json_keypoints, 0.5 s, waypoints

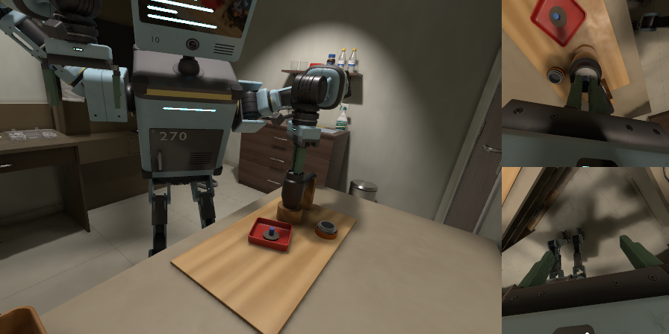R 349 -255 308, 0 0 -100, 0 -100 0, 110. L 477 248 172, -1 0 -100, -99 16 1, 12. Base. Camera 1013 -116 375, -87 37 -32, 36 93 9
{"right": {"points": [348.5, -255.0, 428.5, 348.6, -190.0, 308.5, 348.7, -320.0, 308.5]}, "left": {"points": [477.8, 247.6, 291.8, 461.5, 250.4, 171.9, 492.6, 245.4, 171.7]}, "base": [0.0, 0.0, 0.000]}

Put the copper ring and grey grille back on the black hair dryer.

{"right": {"points": [348.7, -254.9, 428.4, 348.8, -189.9, 308.4, 348.8, -319.9, 308.5]}, "left": {"points": [478.4, 248.1, 294.2, 455.4, 251.8, 174.4, 499.4, 244.8, 174.0]}, "base": [-0.1, 0.0, 0.000]}
